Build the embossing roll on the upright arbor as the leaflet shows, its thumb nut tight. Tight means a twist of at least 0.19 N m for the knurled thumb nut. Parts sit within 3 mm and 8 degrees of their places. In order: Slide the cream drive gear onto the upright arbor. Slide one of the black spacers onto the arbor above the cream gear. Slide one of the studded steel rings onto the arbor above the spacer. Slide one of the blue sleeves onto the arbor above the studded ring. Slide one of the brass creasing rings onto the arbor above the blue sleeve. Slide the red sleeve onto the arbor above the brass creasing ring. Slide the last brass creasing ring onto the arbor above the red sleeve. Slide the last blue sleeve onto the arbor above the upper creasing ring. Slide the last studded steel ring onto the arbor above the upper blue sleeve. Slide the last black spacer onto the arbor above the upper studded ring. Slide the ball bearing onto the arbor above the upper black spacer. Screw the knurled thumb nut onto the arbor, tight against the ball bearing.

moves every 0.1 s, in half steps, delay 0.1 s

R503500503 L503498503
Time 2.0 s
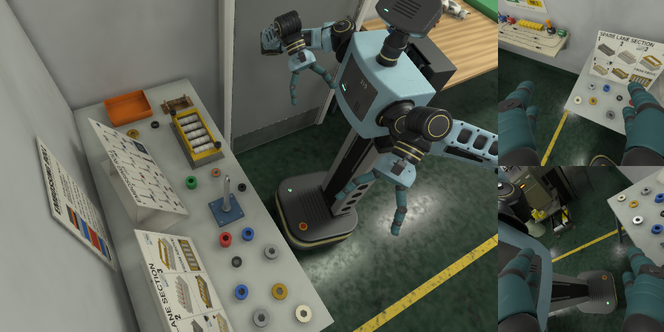C556 R563669438544564436411541479112t519434631i519566631m481566631r481434631e536688527 L578651327457567440423507563112t519566631i519434631m481434631r481566631e674638356

L501498504
L491502504502504502500
R500498502 L475508508508510500500e485496489
L454516513515516501500e475492481
L434524517521522503500e463492474
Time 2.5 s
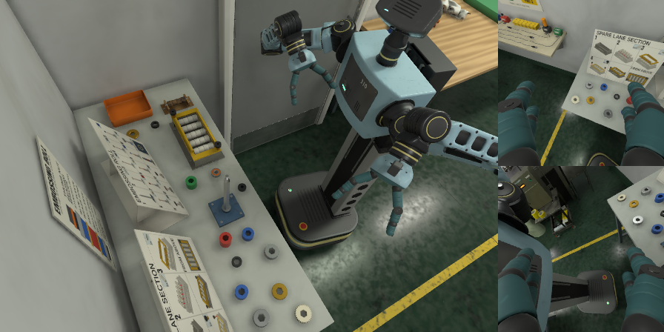C556 R563669438544564436411541479112t519434631i519566631m481566631r481434631e536688527 L574652328454570445426504567112t519566631i519434631m481434631r481566631e672637354

L415532522526528506500e453496466
L399540525533532511500e444500460
L387548528542534515500e436508455
L379558528550532519500e429518451
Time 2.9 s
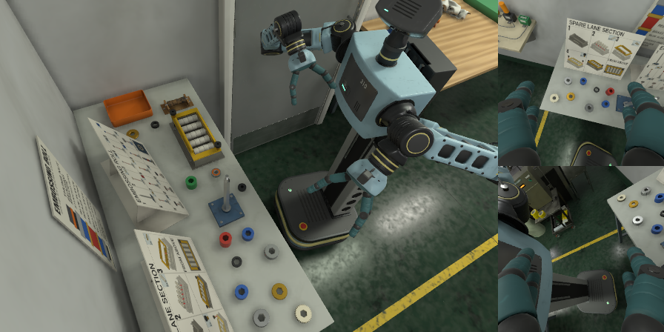C556 R563669438544564436411541479112t519434631i519566631m481566631r481434631e536688527 L556659332443576469439486578112t519566631i519434631m481434631r481566631e662637347

L375566520557528524500e425532449
L374574506562520531500e425546449
L379586483566506536500e427564451
L387600456571488541500e438584455
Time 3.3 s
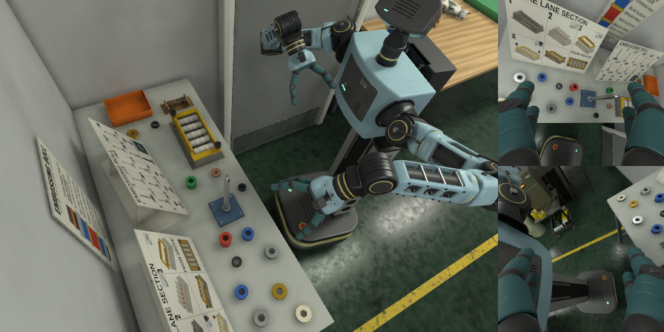C556 R563669438544564436411541479112t519434631i519566631m481566631r481434631e536688527 L533672334429571505454449573112t519566631i519434631m481434631r481566631e648643338

L394600450601460549500e450610460
L404554473660428554500e469630470
L425488495712414550500e488636484
L454438496744420543500
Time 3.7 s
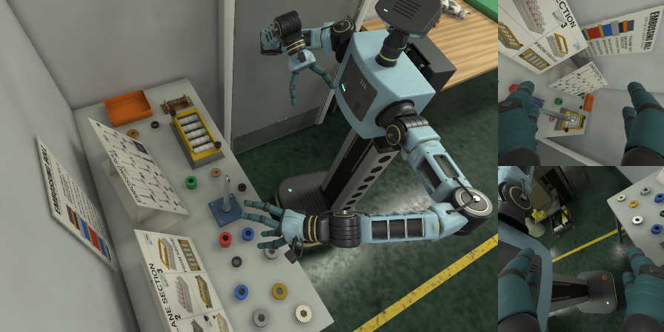C556 R563669437544564437411541479112t519434631i519566631m481566631r481434631e536687527 L514682329408532521465407489112t519566631i519434631m481434631r481566631e641664332

L484424477753436539500
L512444446754448534500
L535476418752458535500
L550512404746466536500
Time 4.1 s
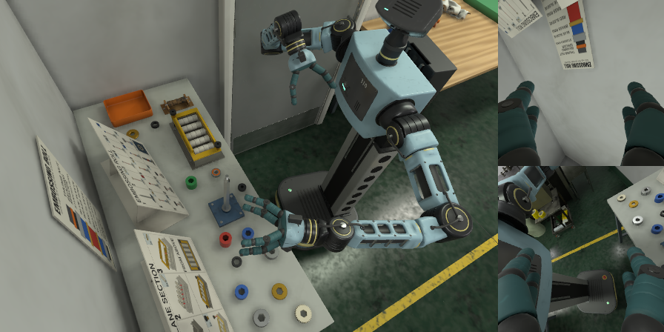C556 R563669438544564436411541479112t519434631i519566631m481566631r481434631e536687527 L513671320401490497502514401112t519566631i519434631m481434631r481566631e644683335

L562546404737470540500e526606541
L569572415725472541500e527594545
L572590430711470542500e528582549
L573600451694470540500e526574551
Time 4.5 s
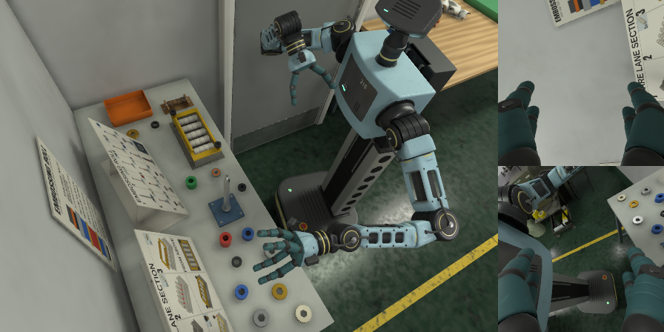C556 R563669438544564437411541479112t519434631i519566631m481566631r481434631e536688527 L525682303407496463496600499112t519566631i519434631m481434631r481566631e649699342

L571604471675472538500e526564551
L567598489656472534500e524556550
L560588503636474530500e521546547
L552574511616476525500e518536541
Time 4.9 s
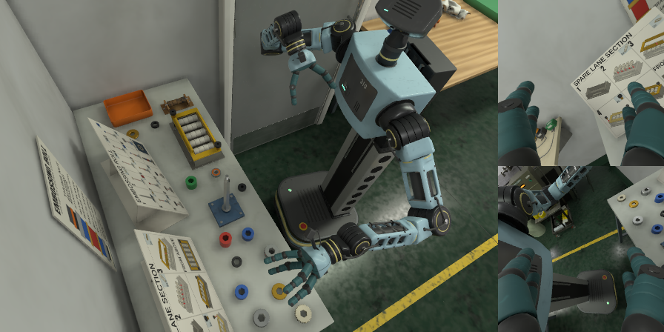C556 R563669438544564437411541479112t519434631i519566631m481566631r481434631e536688527 L537701299413520455471552580112t519566631i519434631m481434631r481566631e654709351

L542558515595480519500e514528534
L533544517573484514500e512520524
L524530513549488509500
L514516509528494504500
